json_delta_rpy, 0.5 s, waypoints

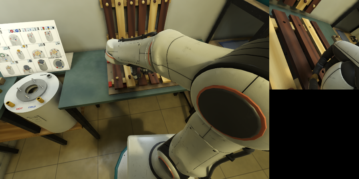R 501 93 60, -5 -13 -99, 69 -72 6, 2, tips 24 49 154, 26 81 156, 9 64 89, -14 60 80, -31 60 72. Camera 13 154 603, 58 -2 -81, -3 -100 0

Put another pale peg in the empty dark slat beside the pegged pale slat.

{"arm": {"position": {"x": -0.3, "y": 0.3, "z": -11.8}, "grip": 0.00, "thumb": {"thumb_x": 0.8, "thumb_y": 7.4, "thumb_z": -3.2}, "index": {"index_x": 1.1, "index_y": -7.7, "index_z": -3.5}, "middle": {"middle_x": 0.0, "middle_y": 0.0, "middle_z": -0.1}, "ring": {"ring_x": -0.3, "ring_y": 0.4, "ring_z": -0.5}, "little": {"little_x": 0.9, "little_y": -0.6, "little_z": 0.1}}}
